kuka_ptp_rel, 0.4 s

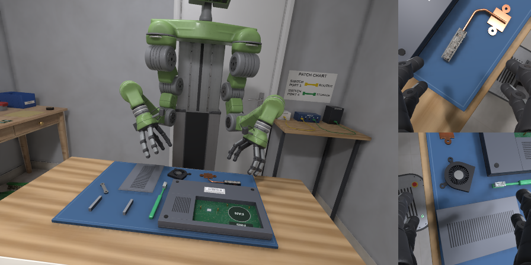R joints 25 -40 48 119 150 158 120, 349 -164 108, 29 49 -82, 95 -25 18, 126, tips 18 -74 147, 18 74 147, -18 74 147, -18 -74 147. L joints 13 -33 53 104 138 159 138, 387 164 76, 16 -39 -91, -89 -45 4, 104, tips 18 60 147, 18 -60 147, -18 -60 147, -18 60 147. Torso joints 686. Base. Camera 1090 -68 426, -95 7 -31, 5 100 7

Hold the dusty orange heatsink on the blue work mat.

R: PTP_REL {A1 0.03, A2 -0.07, A3 0.00, A4 0.07, A5 0.01, A6 0.00, A7 -0.03}
L: PTP_REL {A1 -16.74, A2 7.50, A3 3.16, A4 -10.23, A5 -10.80, A6 -0.45, A7 1.11}
L: GRIP(78.7)
L: SET_thumb({thumb_x 0.0, thumb_y -8.0, thumb_z 0.1})
L: SET_index({index_x 0.0, index_y 13.8, index_z -0.1})
L: SET_middle({middle_x 0.0, middle_y 13.8, middle_z -0.1})
L: SET_ring({ring_x 0.0, ring_y -13.8, ring_z -0.1})
